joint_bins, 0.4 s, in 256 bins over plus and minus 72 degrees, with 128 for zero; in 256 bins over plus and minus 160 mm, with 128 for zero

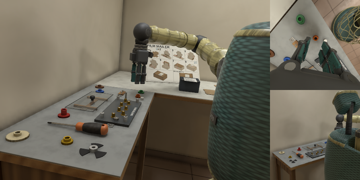R joints 170 80 24 135 -73 -93 20, 466 -397 96, 0 1 -100, -48 88 1, 38. Torso joints 450. Base. Camera 405 589 293, 7 -97 -25, -99 -9 9

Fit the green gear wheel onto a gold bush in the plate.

122 152 145 124 118 102 118 87 127 128 128 128
